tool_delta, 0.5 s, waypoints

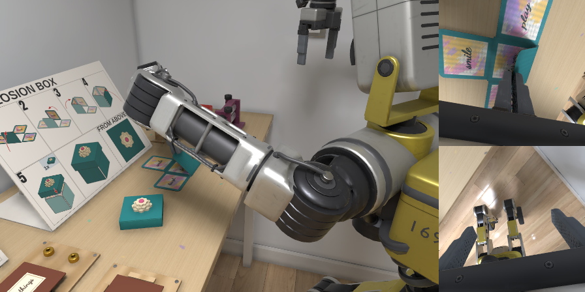R 257 170 874, 0 100 0, 78 0 62, 110. L -121 403 793, 25 96 -7, 92 -26 -28, 4. Base. Camera 462, 0 45 90, 100 0 0

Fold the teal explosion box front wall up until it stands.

R500500500 L501491509519499501507 B500500500
